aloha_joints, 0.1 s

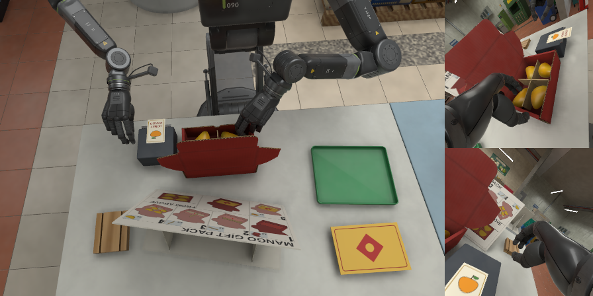R joints 36 98 -69 132 -26 -39 114, 417 -380 161, 57 0 -82, 82 0 57, 13, tips 15 33 124, 24 61 126, 6 60 125, -10 41 66, -21 39 60. L joints 56 31 -70 123 39 -67 36, 391 -23 123, 9 -12 -99, -66 74 -15, 51, tips 15 -13 124, 24 -80 125, 6 -79 125, -10 -41 64, -21 -38 57. Torso joints 310. Base. Camera 799 -111 894, -40 0 -92, 8 100 -3
[0.982, 0.547, -1.216, 2.138, 0.687, -1.172, 0.627, 0.53, 0.015, -0.013, 0.124, 0.024, -0.080, 0.125, 0.006, -0.079, 0.125, -0.010, -0.041, 0.064, -0.021, -0.038, 0.057, 0.634, 1.703, -1.201, 2.305, -0.462, -0.681, 1.990, 0.13, 0.015, 0.033, 0.124, 0.024, 0.061, 0.126, 0.006, 0.060, 0.125, -0.010, 0.041, 0.066, -0.021, 0.039, 0.060, 0.310, 0.000, 0.000, 0.000]

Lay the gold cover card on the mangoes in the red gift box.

[0.926, 0.677, -1.149, 2.228, 0.600, -1.182, 0.731, 0.53, 0.015, -0.014, 0.124, 0.024, -0.080, 0.125, 0.006, -0.079, 0.125, -0.010, -0.040, 0.066, -0.020, -0.038, 0.059, 0.634, 1.703, -1.201, 2.305, -0.462, -0.680, 1.990, 0.13, 0.015, 0.033, 0.124, 0.024, 0.062, 0.126, 0.006, 0.060, 0.125, -0.010, 0.041, 0.066, -0.021, 0.039, 0.060, 0.310, 0.000, 0.000, 0.000]
